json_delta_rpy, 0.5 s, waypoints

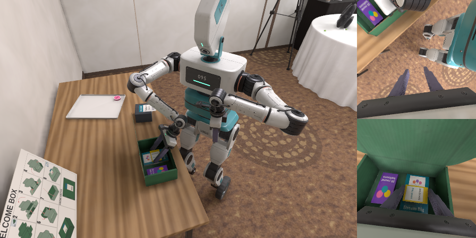R 454 -103 32, 46 -38 -81, -64 -77 0, 79. L 285 175 201, -17 0 -98, -93 -34 16, 50. Base. Camera 1016 448 953, -63 -43 -65, -56 83 0

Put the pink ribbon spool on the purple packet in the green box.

{"right": {"position": {"x": 0.4, "y": 0.5, "z": -0.7}, "rotation": {"roll": -0.1, "pitch": 0.0, "yaw": 0.1}, "grip": 0.71}, "left": {"position": {"x": -0.1, "y": 0.0, "z": -0.1}}, "base": {"forward": -0.2, "left": 0.0, "turn_left": 0.0}}
